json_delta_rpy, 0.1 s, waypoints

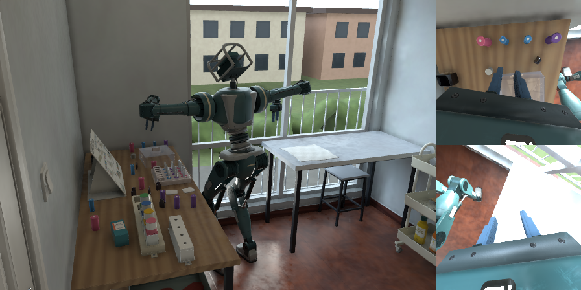R 172 -517 173, 0 0 -100, 35 -94 0, 50. L 444 385 183, 24 10 -97, -52 -83 -21, 24. Base. Camera -1729 1348 853, 77 -55 -32, -57 -82 1

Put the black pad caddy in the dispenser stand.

{"right": {"position": {"x": 0.6, "y": 0.3, "z": 0.0}}, "left": {"position": {"x": -2.4, "y": 112.2, "z": -27.4}, "rotation": {"roll": 10.2, "pitch": 7.9, "yaw": -22.6}}, "base": {"forward": 0.2, "left": -0.2, "turn_left": 0.0}}
